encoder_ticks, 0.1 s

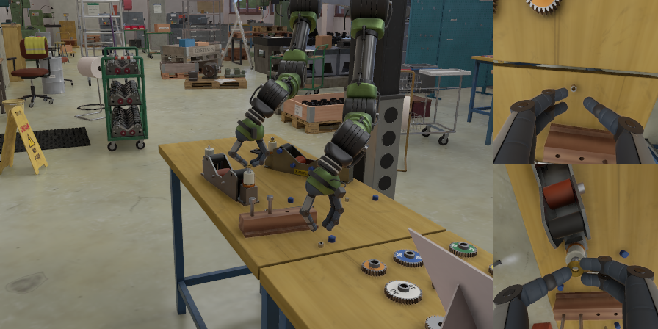R joints -54 43 50 -36 -72 -118, 530 282 123, 2 -1 -100, -100 7 -2, 10, tips 0 -14 129, 12 14 131, -12 13 131. L joints 53 23 75 33 -74 124, 473 636 65, 1 -1 -100, 100 -2 1, 22, tips 0 20 145, 12 -19 147, -12 -19 146. Torso joints 749. Base. Camera 1073 1641 595, -35 -89 -30, -93 37 0
1438,2538,2622,1640,1227,706,10,0,-14,129,12,14,131,-12,13,131,2645,2305,2907,2424,1203,3463,22,0,20,145,12,-19,147,-12,-19,146,749,0,0,2048

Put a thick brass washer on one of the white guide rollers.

1438,2538,2619,1640,1232,709,0,0,-5,125,12,7,127,-12,7,127,2646,2306,2905,2425,1203,3462,22,0,20,146,12,-19,147,-12,-19,146,749,0,0,2048
